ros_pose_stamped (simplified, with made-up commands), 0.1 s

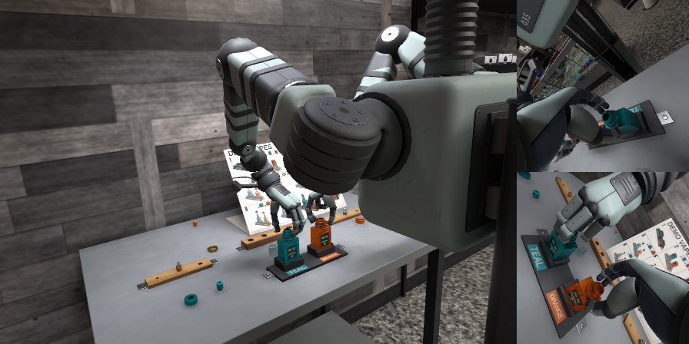R 403 -51 103, 0 0 -100, 92 39 0, 36, tips 12 15 104, 20 64 105, 5 63 105, -8 34 55. L 405 64 106, -1 1 -100, 91 41 -1, 36, tips 12 -15 105, 20 -64 105, 6 -64 106, -9 -34 55. Base. Camera -240 497 451, 85 -48 -24, -50 -86 -7
right_pose: {position: {x: 0.4035, y: -0.0507, z: 0.1027}, orientation: {x: -0.551, y: -0.835, z: 0.001, w: 0.000}}
right_gripper: {position: 0.0358}
right_thumb: {thumb_x: 0.0123, thumb_y: 0.0150, thumb_z: 0.1042}
right_index: {index_x: 0.0200, index_y: 0.0636, index_z: 0.1053}
right_middle: {middle_x: 0.0049, middle_y: 0.0632, middle_z: 0.1053}
right_ring: {ring_x: -0.0081, ring_y: 0.0339, ring_z: 0.0554}
left_pose: {position: {x: 0.4053, y: 0.0637, z: 0.1057}, orientation: {x: -0.541, y: -0.841, z: 0.000, w: 0.007}}
left_gripper: {position: 0.0365}
left_thumb: {thumb_x: 0.0124, thumb_y: -0.0149, thumb_z: 0.1049}
left_index: {index_x: 0.0198, index_y: -0.0639, index_z: 0.1054}
left_middle: {middle_x: 0.0058, middle_y: -0.0640, middle_z: 0.1057}
left_ring: {ring_x: -0.0086, ring_y: -0.0338, ring_z: 0.0554}
base: {forward: 0.0000, left: 0.0000, turn_left: 0.000}

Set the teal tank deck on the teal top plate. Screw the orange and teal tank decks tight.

right_pose: {position: {x: 0.4036, y: -0.0502, z: 0.1042}, orientation: {x: -0.405, y: -0.914, z: -0.003, w: 0.001}}
right_gripper: {position: 0.0361}
right_thumb: {thumb_x: 0.0125, thumb_y: 0.0157, thumb_z: 0.1041}
right_index: {index_x: 0.0200, index_y: 0.0634, index_z: 0.1052}
right_middle: {middle_x: 0.0049, middle_y: 0.0633, middle_z: 0.1052}
right_ring: {ring_x: -0.0081, ring_y: 0.0342, ring_z: 0.0553}
left_pose: {position: {x: 0.4040, y: 0.0636, z: 0.1062}, orientation: {x: -0.395, y: -0.919, z: 0.001, w: 0.008}}
left_thumb: {thumb_x: 0.0122, thumb_y: -0.0150, thumb_z: 0.1049}
left_index: {index_x: 0.0200, index_y: -0.0646, index_z: 0.1055}
left_middle: {middle_x: 0.0058, middle_y: -0.0641, middle_z: 0.1057}
left_ring: {ring_x: -0.0082, ring_y: -0.0337, ring_z: 0.0550}
base: {forward: 0.0001, left: 0.0000, turn_left: 0.000}
